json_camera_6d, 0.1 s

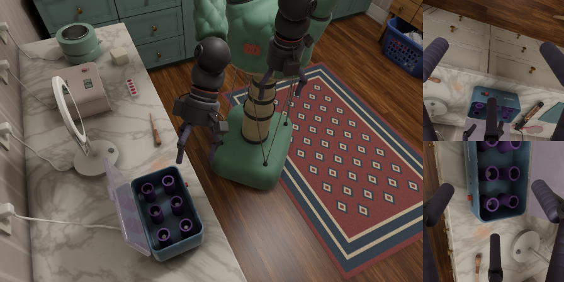R -53 37 700, -23 91 33, -41 22 -88, 90. L 174 -139 774, 0 60 80, 93 29 -21, 102. Camera 785, 0 -60 -80
{"right": {"position": [-0.053, 0.037, 0.700], "rotation": [0.882, 0.342, -0.325, -0.412, 0.220, -0.884], "gripper": 0.090}, "left": {"position": [0.174, -0.139, 0.774], "rotation": [0.357, -0.745, 0.563, 0.934, 0.286, -0.214], "gripper": 0.102}}

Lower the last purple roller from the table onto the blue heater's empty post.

{"done": true}
